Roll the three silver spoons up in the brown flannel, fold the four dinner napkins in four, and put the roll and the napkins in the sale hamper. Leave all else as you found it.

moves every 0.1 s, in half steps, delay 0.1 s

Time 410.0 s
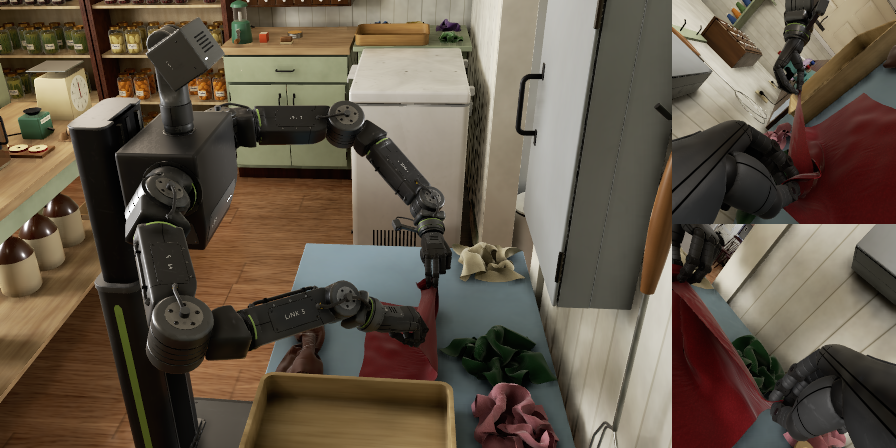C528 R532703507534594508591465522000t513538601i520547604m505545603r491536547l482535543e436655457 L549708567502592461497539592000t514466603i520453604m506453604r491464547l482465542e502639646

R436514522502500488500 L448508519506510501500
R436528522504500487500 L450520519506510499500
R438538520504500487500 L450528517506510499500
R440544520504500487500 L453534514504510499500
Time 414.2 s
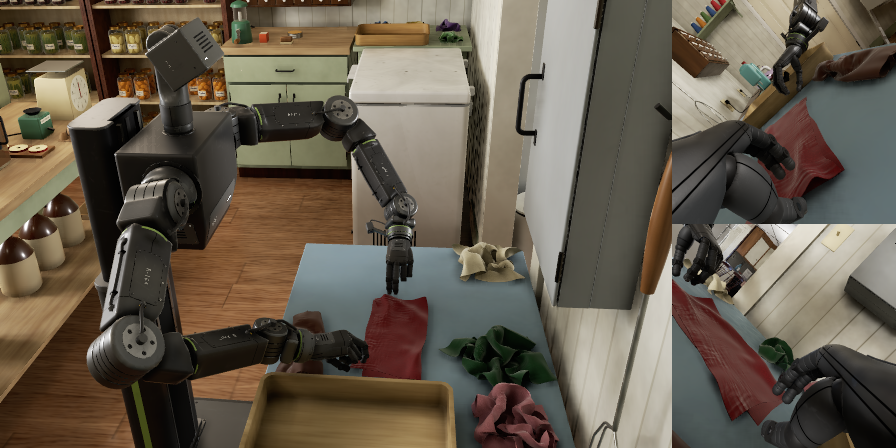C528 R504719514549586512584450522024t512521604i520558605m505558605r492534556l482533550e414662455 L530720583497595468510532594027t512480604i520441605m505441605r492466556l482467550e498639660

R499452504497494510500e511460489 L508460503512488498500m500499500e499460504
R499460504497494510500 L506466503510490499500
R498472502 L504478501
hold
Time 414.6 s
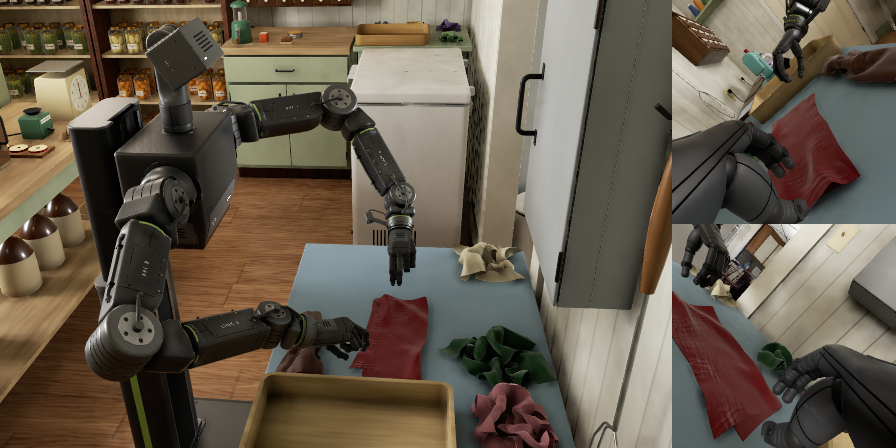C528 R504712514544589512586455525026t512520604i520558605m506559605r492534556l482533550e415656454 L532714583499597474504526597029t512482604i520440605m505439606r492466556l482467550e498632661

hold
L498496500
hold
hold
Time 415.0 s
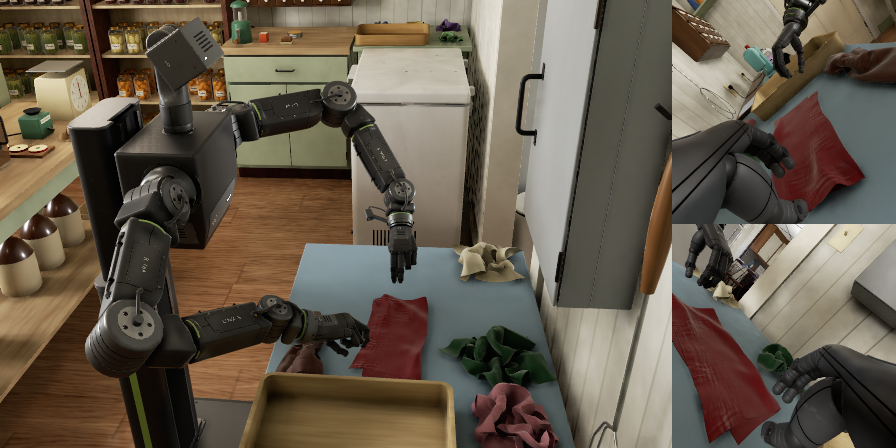C528 R504710514542590512586456526026t512520604i520558605m506559605r492534556l482533550e416654453 L532713583500597476503524597030t512482604i520440605m505439606r492466556l482467550e498631661

R506498513498496502500i500501500 L504494512500498500500
R513498524497490506500t500499500m500501500 L507488521498496500500
R525498539495482511500 L513482535498494500500
R531498550494476515500i500501500 L516480544498492500500m500501500e484500534
R538498562492470517500 L521476552498490500500e479498541
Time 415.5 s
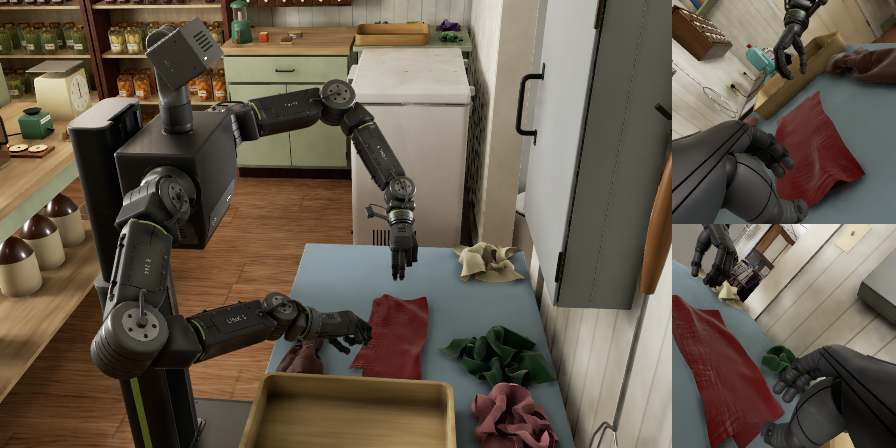C528 R506710517539591513586459530027t512520604i520559605m506559605r492534556l482533550e418655454 L533711585500597475501525597030t512482604i520440605m505439606r492466556l482467550e497630663

R541496569492466519500t500499500m500501500 L521476556496488501500e478506545
R544496575490464519500 L522474558496488501500e476506546
R544494577490462519500i500501500 L521476556496486501500t500499500i500501500e475506544
R543496579490462515500 L521480552498488500500e477504537
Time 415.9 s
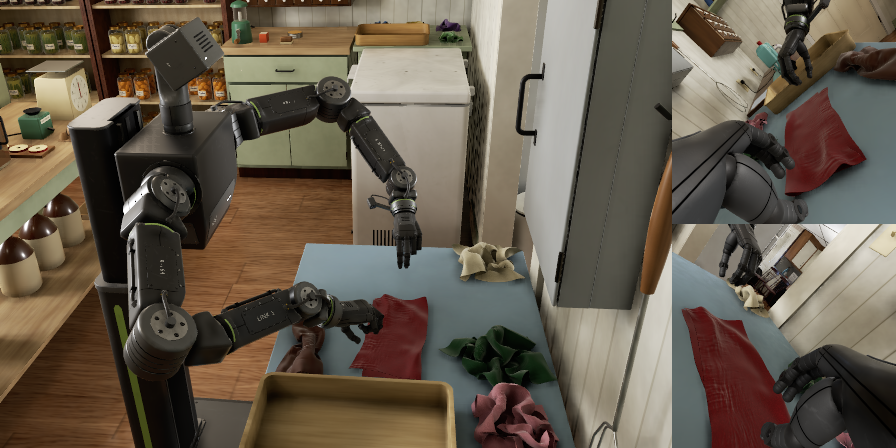C528 R512710526528595514584469545028t512519604i520560605m506560605r492534556l482533550e430658456 L536708593501597474496526596029t512482604i520440605m505440605r492466556l482467550e494630670

R542496577490462513500t500499500 L518482546498488500500
R540498577489462511500 L515488538498490500500
R540500577489460509500m500501500 L512490533498490500500
R541502581491458507500 L512492529498490500500
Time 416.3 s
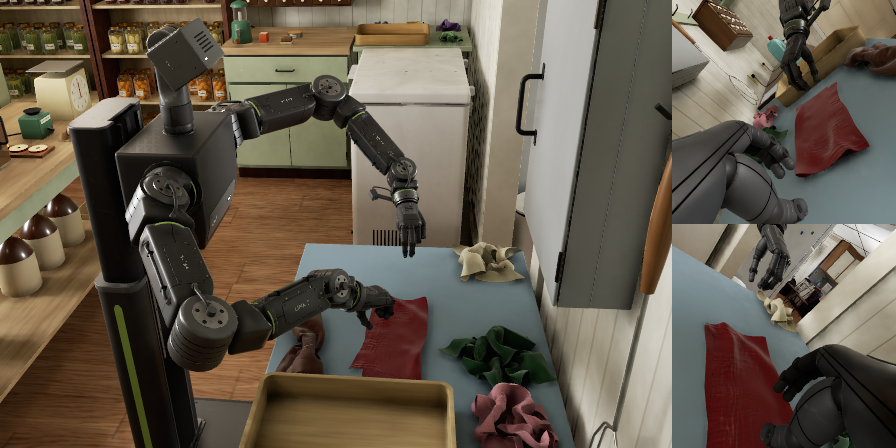C528 R518710538517598514575478562030t512518604i520561605m506560605r492534556l482533550e445658461 L540705600503596473490527596028t512481604i520441605m505440605r492466556l482467550e490630675

R543506583491456507500t501499500i500501500 L512494527498490500500
R544510587491454507500 L511494525498490500500
R544514587491452507500 L509494523498490500500
R542516587491452505500 L509494523498490500500
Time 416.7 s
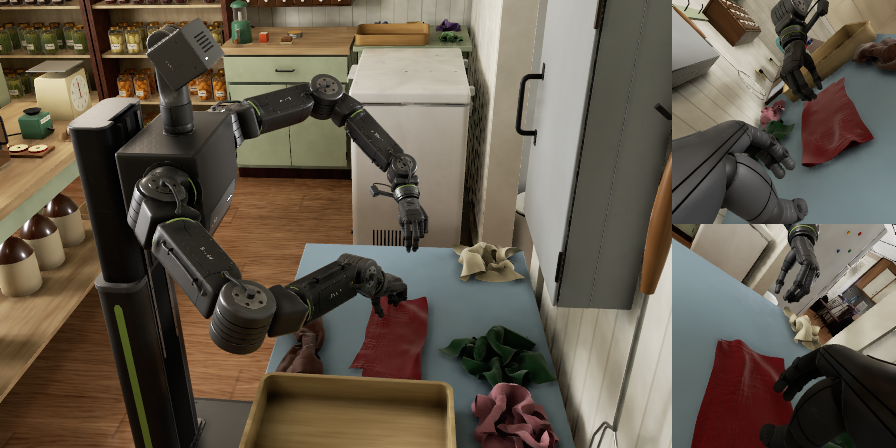C528 R525712550510599512560485579031t513518604i520561605m506561605r492534556l482533550e460657471 L542704605504596472485528595028t512481604i520441605m505440605r492466556l482467550e489630678

R539518584491454505500t500499500m500501500 L509494521498490500500
R534520576490460503500 L509496521498492498500
R531522567490464503500i500501500 L509496519498492498500m500501500
R523524555492472503500 L506496517498492498500
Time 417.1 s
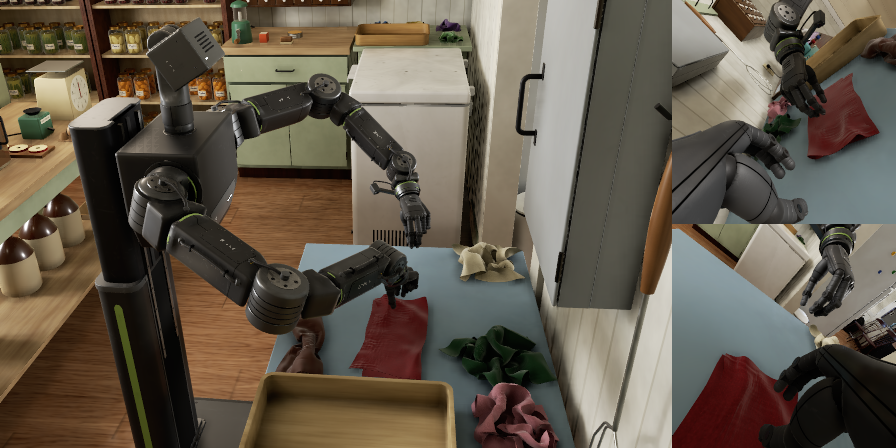C528 R531715563504600508540491591032t513517604i520562605m506562605r492534556l482533550e472658484 L544704608505596471480529593028t512481604i520441605m505440605r492466556l482467550e487631680

R516524542492480503500 L506496515498492500500
R508528529494488501500e525506549 L504496514500492500500
R505530520494494501500e515506536 L504496514500494500500t500499500
R502534512494498501500 L503496510500494498500
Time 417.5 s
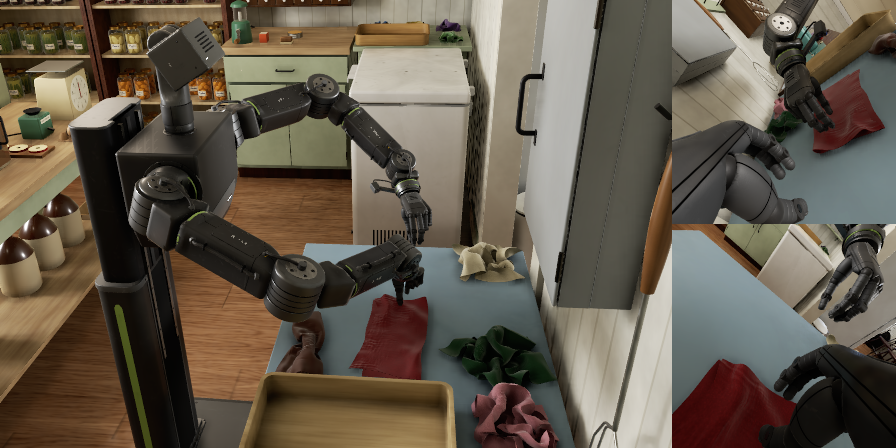C528 R534719570501600504527496596033t513517604i520563605m506562605r492534556l482533550e478660494 L545704611507595470476531592027t512481604i520441605m505441605r492466556l482467550e486631681

R499536508494500501500 L503498508
R499534506494500501500 L503498506500496500500
R499528504
R498518502 L500498502500498500500
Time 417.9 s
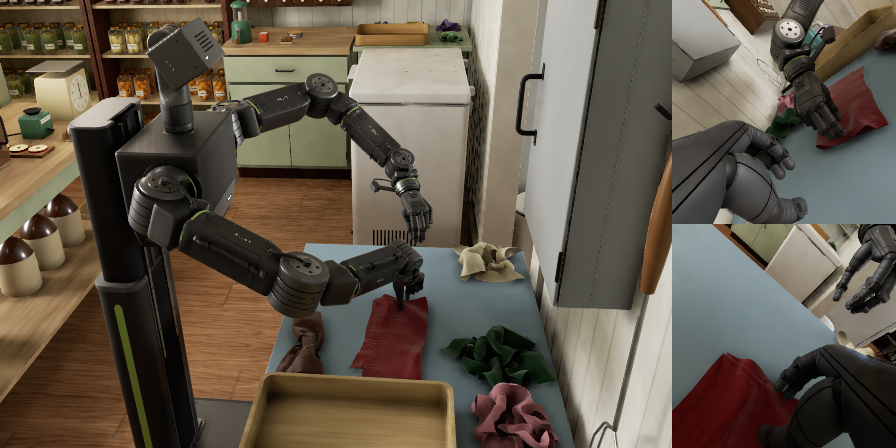C528 R535724572500600501527499596033t513517604i520563605m506562605r492534556l482533550e479662498 L546703612508595470474531591027t512480604i520441605m505441605r492466556l482467550e485631682

hold
R498504498
hold
L498498498
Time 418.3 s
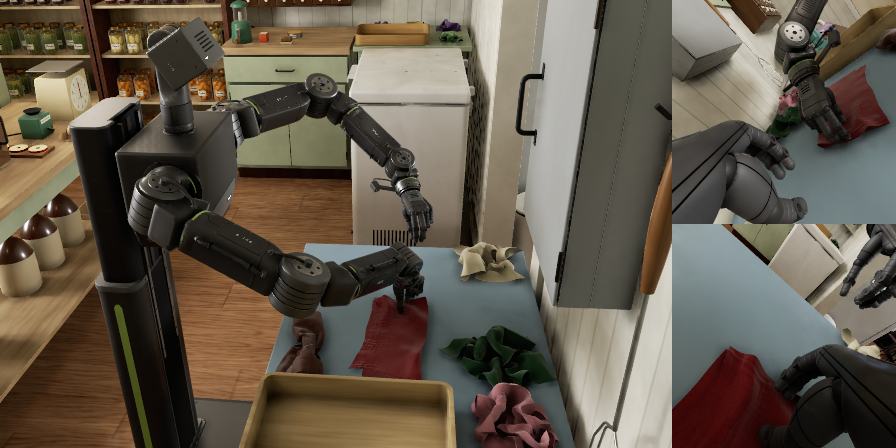C528 R535726573500600500526500596033t513517604i520563605m506562605r492534556l482533550e479663500 L546703613508595470473531591027t512480604i520441605m505441605r492466556l482467550e485631682

hold
Rm499501500
hold
L497498496
hold
Rt500499501m500501501
L497498496
hold
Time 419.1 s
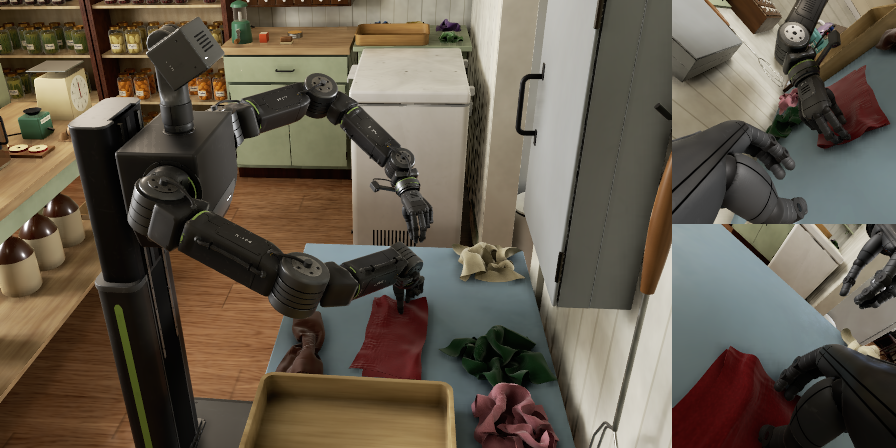C528 R535726573500600500526500596033t513517605i520563605m505562605r492534556l482533550e479663500 L546703613508595470473531591027t512480604i520441605m505441605r492466556l482467550e485631682

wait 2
R498504498496500501500t500498500
R498504500494500501500
Rm501501501
Rt499498500
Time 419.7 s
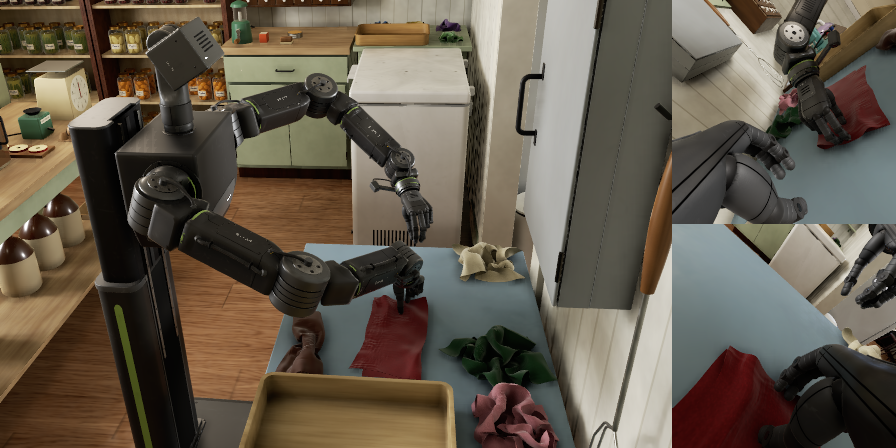C528 R535726573500600498526501596034t513516605i520562605m505562605r492534556l482533550e480662500 L546703612508595470473531591027t512480604i520441605m505441605r492466556l482467550e485631682

Rt500500499
Rt500501500m500502501
hold
Rm500503501
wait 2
Rt500506500i500495500m500496500
Rm500495500
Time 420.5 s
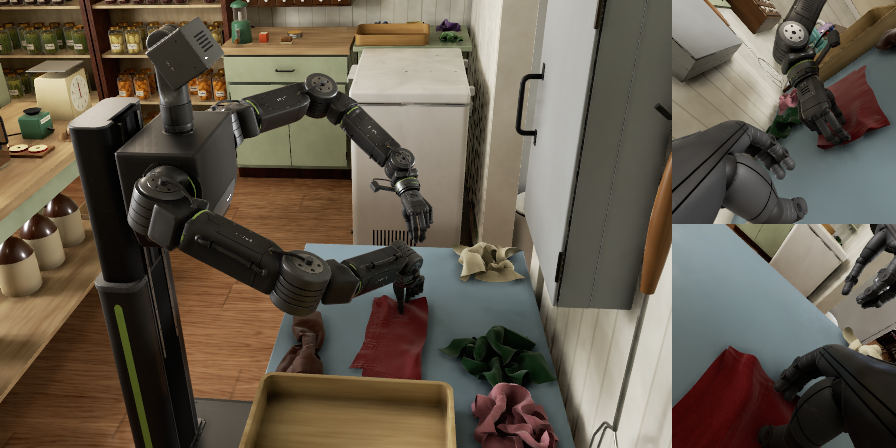C528 R535726573500600498526502596033t513516605i520562605m505562605r492534556l482533550e480662500 L546703612508595470473531591027t512480604i520441605m505441605r492466556l482467550e485631682

Rt500506500
R497504496t500505500i500495500m500495500
Rt500505500i500495500m500495500
Rt500505500
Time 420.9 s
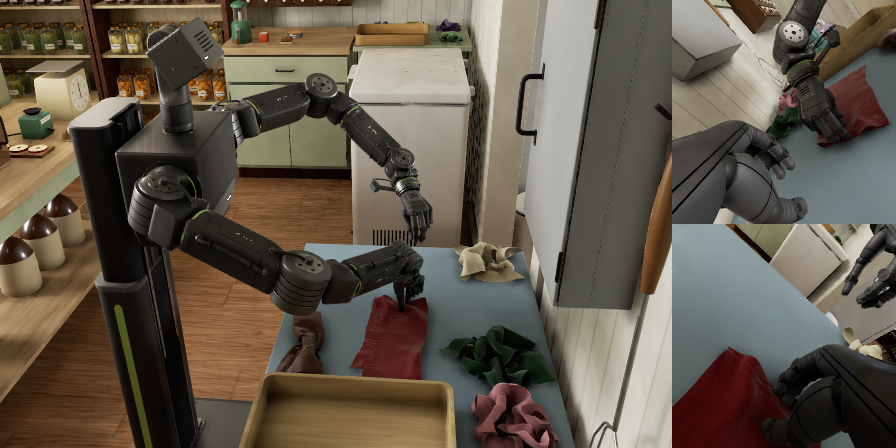C528 R535726573500600498526502596020t513523605i520557605m505556605r492534556l482533550e480662501 L546703612508595470473531591027t512480604i520441605m505441605r492466556l482467550e485631682

Rt500505500i500495500m500495500
Rt500505500i500495500m500495500
Rt500506499i500495500m500495500
Rt500506499i500495500m500495500
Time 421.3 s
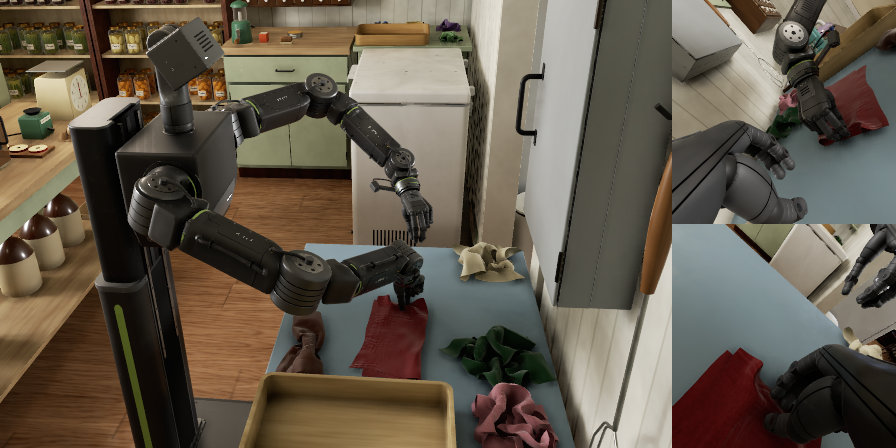C528 R535726573500600498526502596010t513528605i520552605m505551605r492534556l482533550e480662501 L546703612508595470473531591027t512480604i520441605m505441605r492466556l482467550e485631682

Rt500506500i500495500m500495500
Ri500495500m500495500
Rt500505500i500494500m500495500
Rt500507499i499493499m500494499
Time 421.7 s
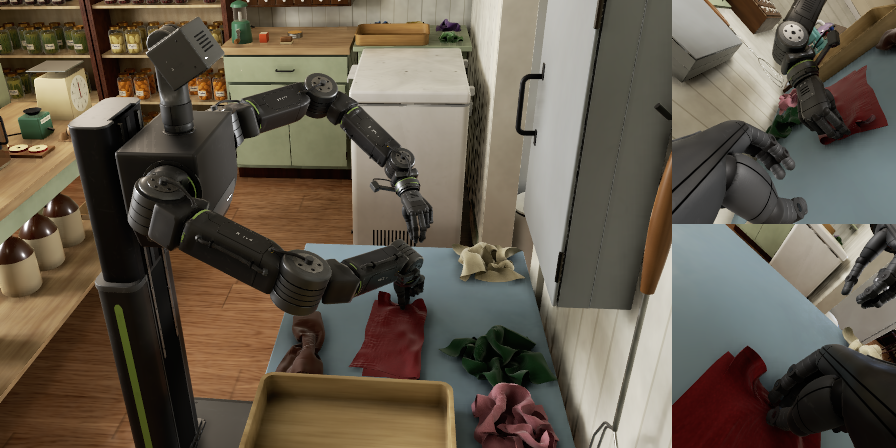C528 R535726573500600498527502596001t512532605i521547606m506546606r492534556l482533550e480662501 L546703612508595470473531591027t512480604i520441605m505441605r492466556l482467550e485631682

Rt500509499i499493499m500494500
Rt500505499i499496499m500497499
Rt501511497i498494498m499496498r500500499
Rt501518495i498492497m499493497r500500498l501500498
